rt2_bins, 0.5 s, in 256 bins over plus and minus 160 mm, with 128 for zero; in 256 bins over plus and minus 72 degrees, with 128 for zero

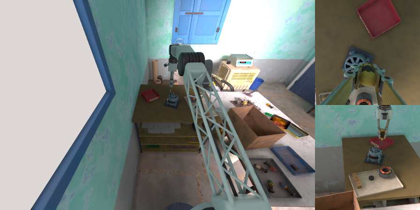R 1121 75 223, 0 -1 -100, 99 -13 0, 29. Base. Camera 65 211 837, 75 1 -66, 1 -100 0

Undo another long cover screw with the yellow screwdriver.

0 128 128 123 128 128 82 255 128 128 128
